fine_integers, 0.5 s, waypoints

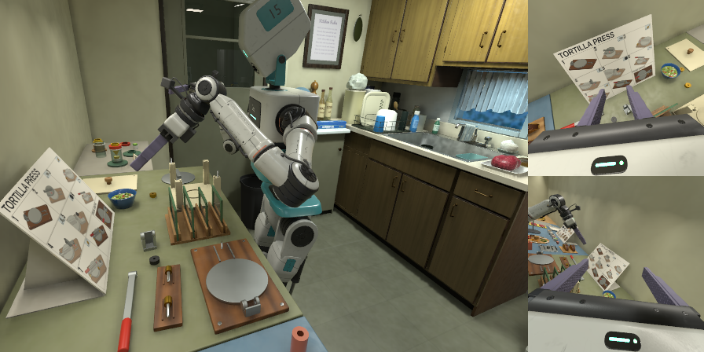R 403 -197 1247, 60 79 -7, 78 -58 23, 128. L 514 329 1144, 69 -13 -71, -19 -98 0, 50. Base. Camera 388 1082 1398, -24 -90 -37, -97 24 5
40322,-19723,124718,-16874,-10960,-17658,12800,51403,32874,114362,28244,-2675,11678,4992,0,0,0

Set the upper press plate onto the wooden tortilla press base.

40280,-19804,124715,-16884,-10954,-17670,12800,51480,32846,114330,28261,-2670,11670,4992,3501,189,1312
